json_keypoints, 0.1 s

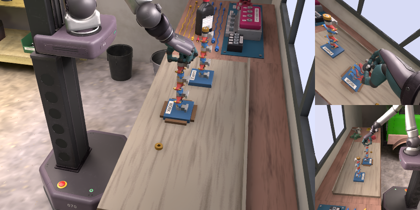R 483 -127 250, -5 20 -98, 96 27 0, 14, tips 17 26 106, 17 66 108, 7 44 67, -10 42 60, -22 41 55. Base. Camera 663 -1207 864, -19 78 -59, 97 24 0
{"arm": {"points": [489.3, -150.9, 367.0, 466.7, -131.3, 249.6, 498.9, -122.1, 249.7], "thumb": [16.9, 26.2, 106.3], "index": [17.4, 65.8, 107.8], "middle": [6.7, 43.7, 67.3], "ring": [-9.7, 41.6, 60.1], "little": [-21.8, 40.7, 54.7]}, "base": [0.0, 0.0, 0.000]}

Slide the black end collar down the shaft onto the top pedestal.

{"arm": {"points": [489.2, -150.9, 367.0, 467.7, -131.1, 249.6, 497.8, -122.5, 249.7], "thumb": [17.2, 26.4, 105.7], "index": [17.8, 63.0, 107.0], "middle": [6.6, 43.7, 67.2], "ring": [-9.8, 41.0, 60.6], "little": [-21.3, 39.9, 55.3]}}
